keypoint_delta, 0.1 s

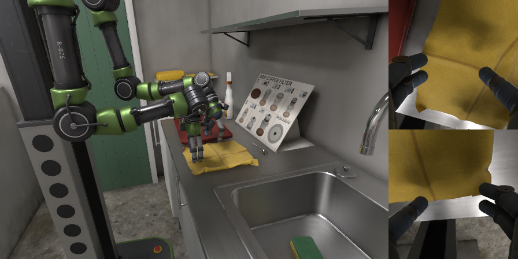R -25 397 763, 0 100 -1, 24 0 -97, 61, tips 0 -40 146, 12 39 147, -12 39 147. L 61 390 915, -2 100 2, 53 2 -85, 62, tips 0 40 146, 12 -38 146, -12 -39 147. Base. Camera 453, -2 36 93, 100 6 0

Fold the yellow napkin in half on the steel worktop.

R495503525499498506504500498t500500500i500500500m500500500 L564504475493498487513501507t500500500i500500500m500500500 B500500500
